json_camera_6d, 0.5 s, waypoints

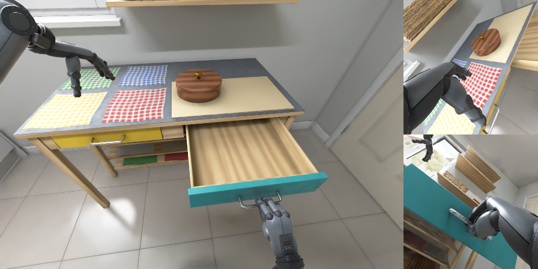R 184 217 514, -11 -34 93, -5 -93 -35, 0, tips 16 42 123, 24 52 123, 6 48 123, -14 43 56. L -332 -157 506, 0 71 71, -42 65 -64, 96, tips 17 13 122, 29 -106 123, 6 -107 125, -18 -107 121. Base. Head 0 45. Camera 1219, 0 -71 -71
{"right": {"position": [0.184, 0.217, 0.514], "rotation": [-0.992, 0.090, -0.085, -0.054, -0.934, -0.352], "gripper": 0.000, "thumb": [0.016, 0.042, 0.123], "index": [0.024, 0.052, 0.123], "middle": [0.006, 0.048, 0.123], "ring": [-0.014, 0.043, 0.056]}, "left": {"position": [-0.332, -0.157, 0.506], "rotation": [0.910, 0.292, -0.296, -0.415, 0.645, -0.641], "gripper": 0.096, "thumb": [0.017, 0.013, 0.122], "index": [0.029, -0.106, 0.123], "middle": [0.006, -0.107, 0.125], "ring": [-0.018, -0.107, 0.121]}, "base": [0.000, 0.000, 0.000], "head": [-0.002, 0.785]}

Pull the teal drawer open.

{"right": {"position": [0.184, 0.217, 0.514], "rotation": [-0.992, 0.089, -0.085, -0.054, -0.934, -0.354], "gripper": 0.000, "thumb": [0.021, 0.072, 0.108], "index": [0.023, 0.041, 0.118], "middle": [0.006, 0.036, 0.115], "ring": [-0.013, 0.043, 0.057]}, "left": {"position": [-0.333, -0.157, 0.505], "rotation": [0.910, 0.292, -0.295, -0.415, 0.647, -0.640], "gripper": 0.096, "thumb": [0.017, 0.013, 0.122], "index": [0.029, -0.106, 0.123], "middle": [0.006, -0.107, 0.125], "ring": [-0.018, -0.107, 0.121]}, "base": [0.000, 0.000, 0.000], "head": [0.000, 0.785]}
